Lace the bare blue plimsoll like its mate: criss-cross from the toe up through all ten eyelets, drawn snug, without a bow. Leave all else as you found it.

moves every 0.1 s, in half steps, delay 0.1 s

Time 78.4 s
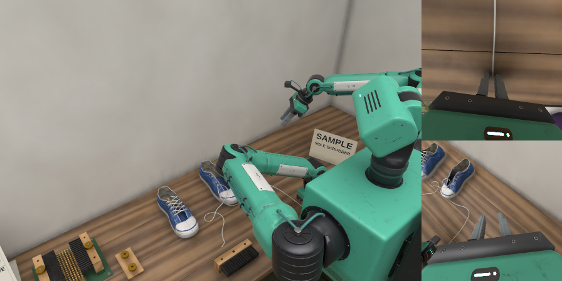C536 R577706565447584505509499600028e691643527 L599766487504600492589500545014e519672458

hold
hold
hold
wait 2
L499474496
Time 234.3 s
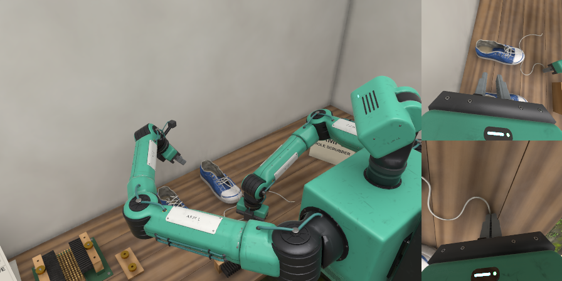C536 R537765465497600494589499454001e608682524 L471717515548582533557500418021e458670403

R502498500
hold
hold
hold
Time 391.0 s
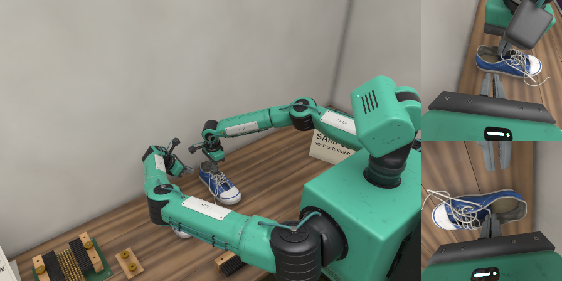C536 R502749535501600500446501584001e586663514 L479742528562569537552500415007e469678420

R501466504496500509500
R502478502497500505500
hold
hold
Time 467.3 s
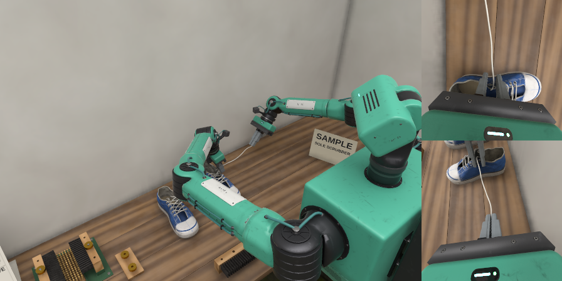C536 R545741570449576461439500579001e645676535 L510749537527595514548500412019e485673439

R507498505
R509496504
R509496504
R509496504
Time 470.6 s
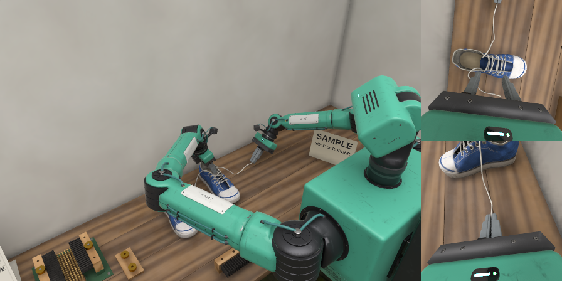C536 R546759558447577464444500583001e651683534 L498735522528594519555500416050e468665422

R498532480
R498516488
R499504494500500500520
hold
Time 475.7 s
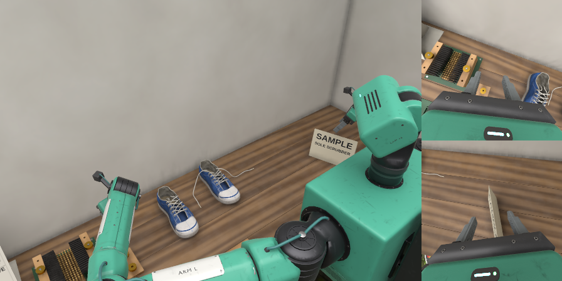C536 R641717569459587528557500582071e733659492 L416713448456579542570501572050e454657333

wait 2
R498518502500500500496
R495538505
R491556508500500500496
R489568508
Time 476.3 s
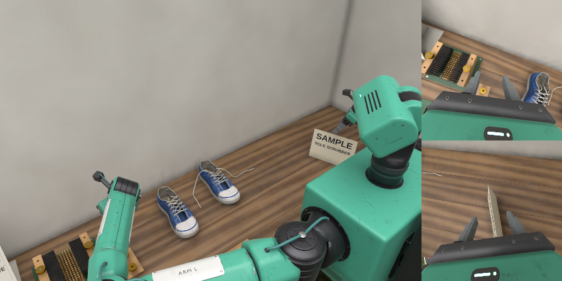C536 R641721570459587528557500582067e732659493 L416712448456579542570501572050e454657333

R491562506502500500496
R495546503
R496534501500500500496
R498528500
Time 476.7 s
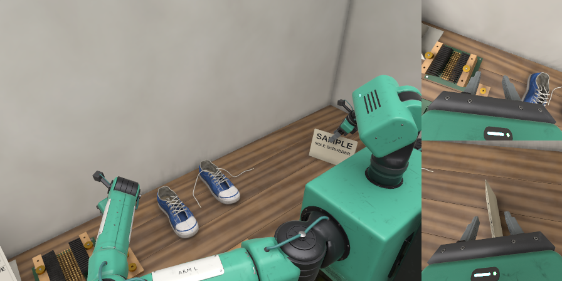C536 R639734572459587529557499582059e729659498 L416712448456579542570501572050e454657333

R500516500500500500496
hold
R502498498500500500496
hold
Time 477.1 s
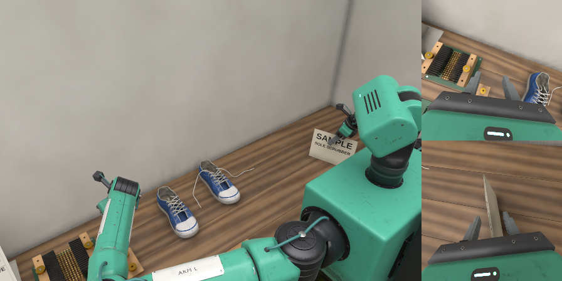C536 R638738572459587528557500582051e728660499 L416712448456579542570501572050e454657333

R500498498500500500496
hold
R502498500500500500496
hold
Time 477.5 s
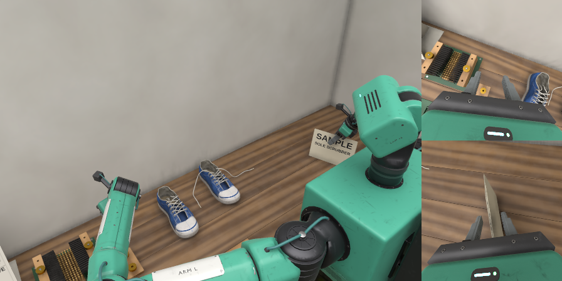C536 R638738572459587528557500582043e728660500 L416712448456579542570501572050e454657333

R502498498502500502496
hold
R500498498500500500496
hold
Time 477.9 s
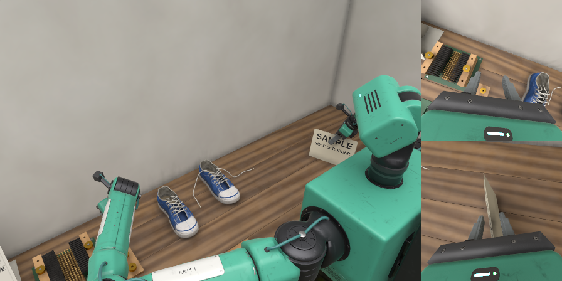C536 R638738572459586529557500582035e728660499 L416712448456579542570501572050e454657333

R500498498500500500496
R502498498
R502498498500500500496
hold
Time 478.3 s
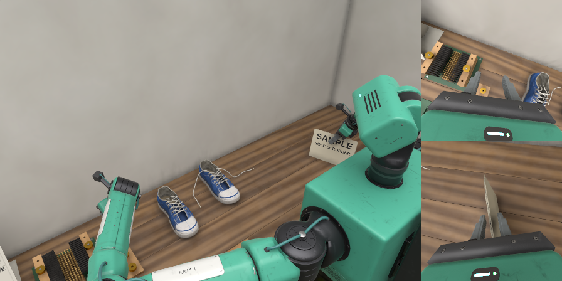C536 R638738572459587529557500582027e728660499 L416712448456579542570501572050e454657333

R502498500500500500496
hold
R500498498500500500496
hold
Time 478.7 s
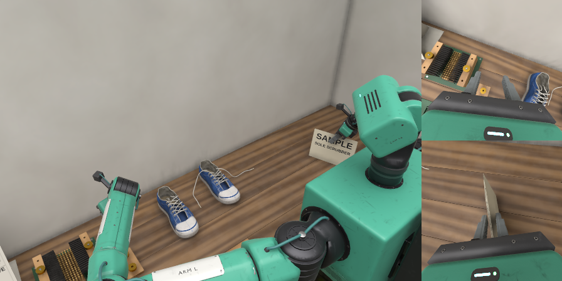C536 R638738572459587529557500582019e728660499 L416712448456579542570501572050e454657333

R500498498500500500496
hold
R502498498500500500497
hold
R502498498500500500497
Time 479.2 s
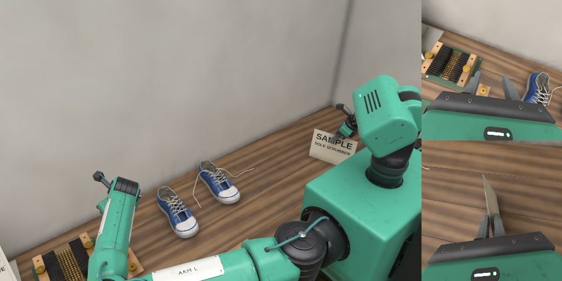C536 R638738572459587528557500582011e728660499 L416712448456579542570501572050e454657333

R502496500
R502482500
R500468498
R499464496
R502466498
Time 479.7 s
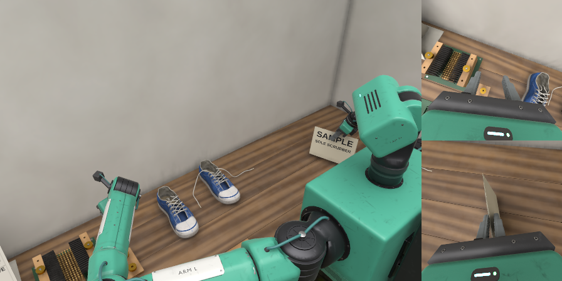C536 R638734572459587528557500582011e729659499 L416712448456579542570501572050e454657333

R500478498
R500492498
hold
hold
R486488482502496500500
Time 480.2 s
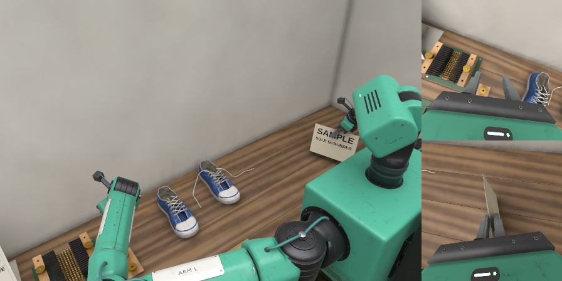C536 R638731572459587528557500582011e729659498 L416712448456579542570501572050e454657333

R468478464502492500500
R448470445500486500500
R433468434500482500500
R423474426500480500500
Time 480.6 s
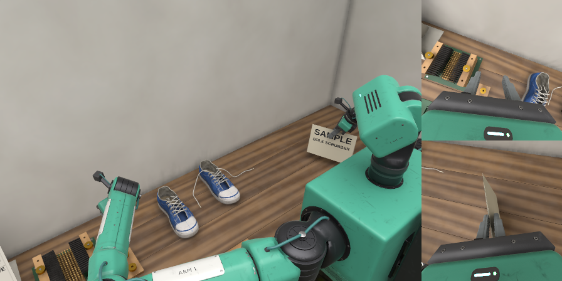C536 R632727565458587526552499585011e729659498 L416712448456579542570501572050e454657333

R421482425500478500500
R421492425498478500500
R421496425498478500500
R421498425500478502500
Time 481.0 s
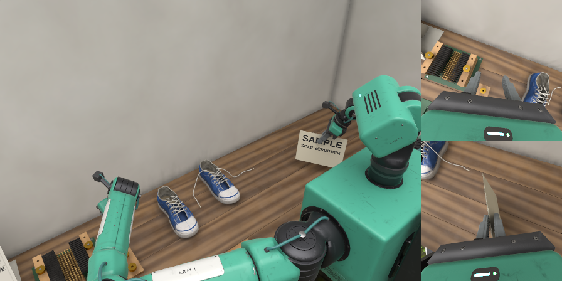C536 R614723549454587519538500593011e724659504 L416712448456579542570501572050e454657333

R421500425500478502500
R421498425500478500500
R421498425500478500500
R421500423500478500500
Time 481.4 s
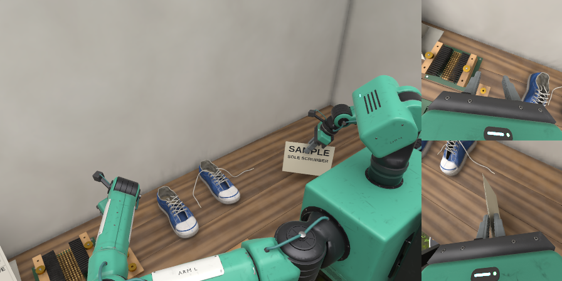C536 R597723533451587511522499598011e714661513 L416712448456579542570501572050e454657333

R423500424500478500500
R423498424500478500500
R423498424500478500500
R421498423500478502500
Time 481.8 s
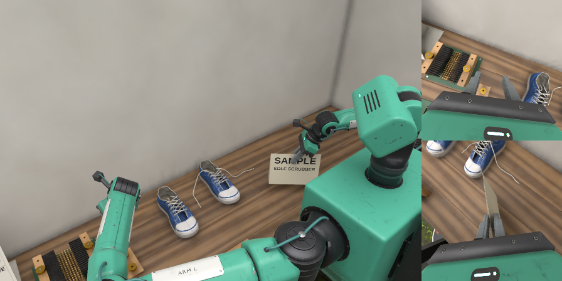C536 R579724517451587503505499600011e698664524 L415712448456579542570501572050e454657333

R423498424498478502500
R423498424498478500500
R423498424500480500500
R423498424500480500500
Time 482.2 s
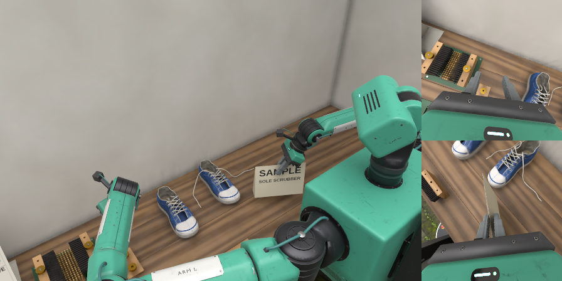C536 R562724500451587494488500599011e677667533 L415712448456579542570501572050e454657333

R425498426500478500500
R425498426500478502500
R425498426500478502500
R425498424500478500500
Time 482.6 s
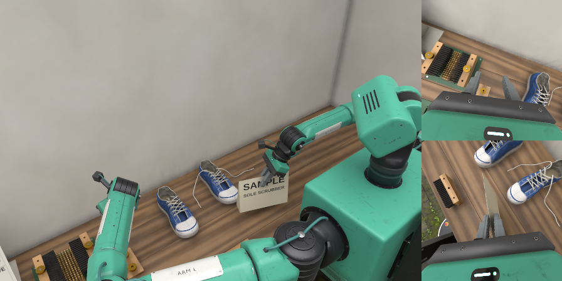C536 R544724484452587487472500596011e652671536 L415713448456579542570500572050e454657333

R425496424500478500500
R425496424498478502500e376394485
R425498426500478502500e377372477
R426498430502480500500
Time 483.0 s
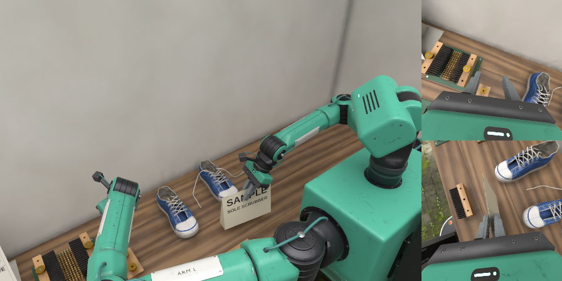C536 R527724467455587478456500590011e626665534 L415713448456579542570501572050e454657332

R432506428500480500500
R446524446498484500500
R464544463498488500500
R482554481
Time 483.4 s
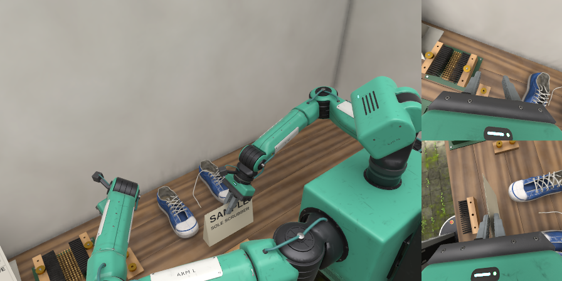C536 R512727453459587472444500583011e605660526 L415713448456579542570500572050e454657333

R497552495
R504538501e497520496
R504524501
R502508500
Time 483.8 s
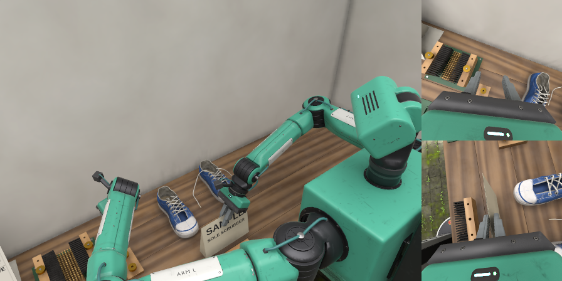C536 R509738450460587471442501581011e601667524 L415712448456579542570500572050e454657333

R504504499502500500538
hold
R504504499500500500500
hold
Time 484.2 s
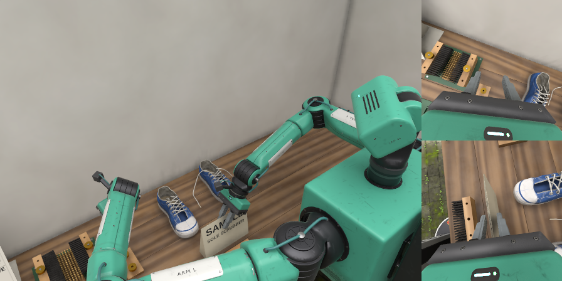C536 R509739451460587471442500581034e601667524 L415713448456579542570500572050e454657332

hold
hold
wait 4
R504498501
hold
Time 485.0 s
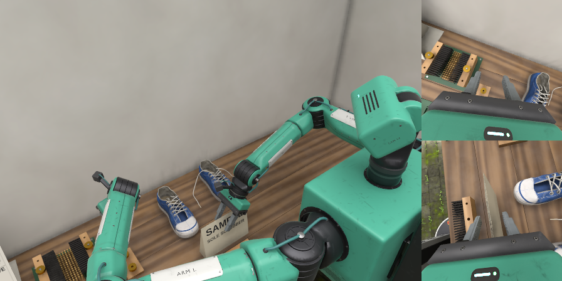C536 R509739450460587471442500581049e601668524 L415713448456579542570500572050e454657333

hold
hold
R506474501
R509448502
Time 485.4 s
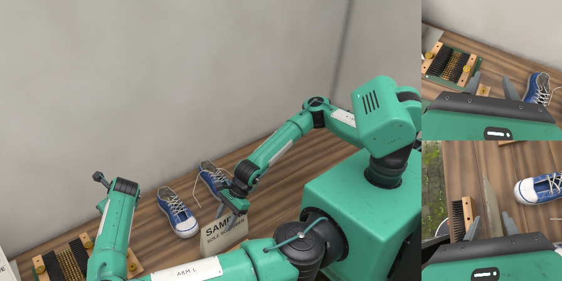C536 R509739451460587471442500581049e601668524 L415713448456579542570500572050e454657333

R509428506
R514418507
R525416513500506502500e530450516
R540424524498512502504e548452523
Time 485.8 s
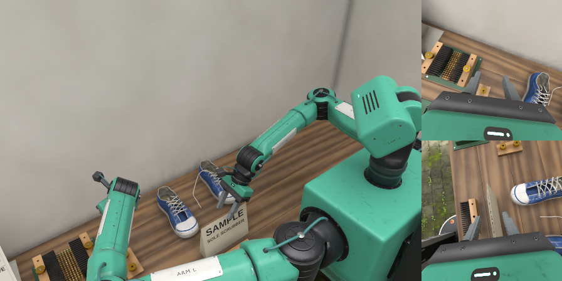C536 R512723452459587471442500582049e604660526 L415713448456579542570500572050e454657332

R561438538497520505500e571460528
R578456551497526507503 Le499498504
R585462556497530507500
R585462556497532507500
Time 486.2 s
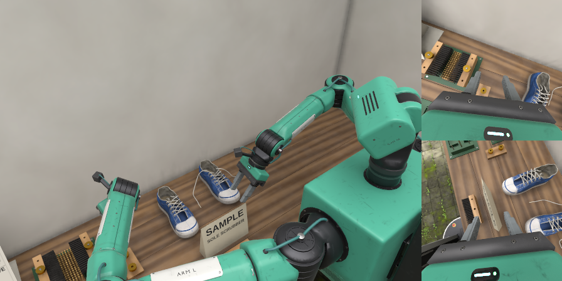C536 R525711462451585478457499590056e620650532 L415712448456579542570500572050e454657332

R585466554497530507500
R580466553497528507503
R566472541497524505500
R547480529498518502500e559494500
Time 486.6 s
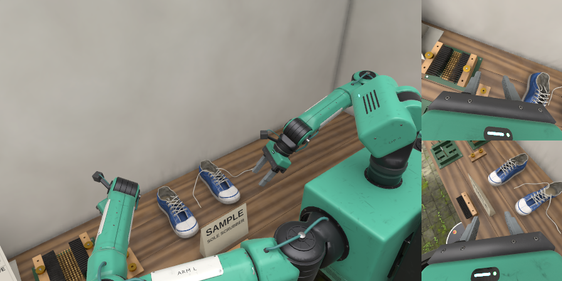C536 R543703473443581488478500598059e645649536 L415713448456579542570500572050e454656333

R524488516e530488498
Re510496500
hold
hold
